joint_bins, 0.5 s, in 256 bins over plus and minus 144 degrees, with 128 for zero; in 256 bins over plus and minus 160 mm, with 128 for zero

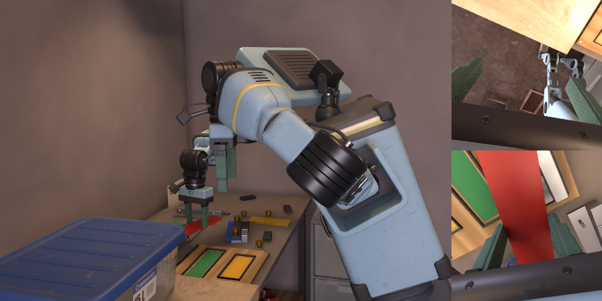R joints 121 28 -107 97 -82 77 4, 495 -116 100, 0 0 -100, 89 -45 0, 54. L joints 169 73 -108 119 -56 115 -129, 311 368 365, 0 1 -100, 0 -100 -1, 110. Torso joints 454. Base. Camera 160 1282 589, 16 -97 -17, -99 -16 -3

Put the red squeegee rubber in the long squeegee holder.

124 117 129 115 127 127 115 101 128 128 128 128 128 128 128 255 127 128 128 128
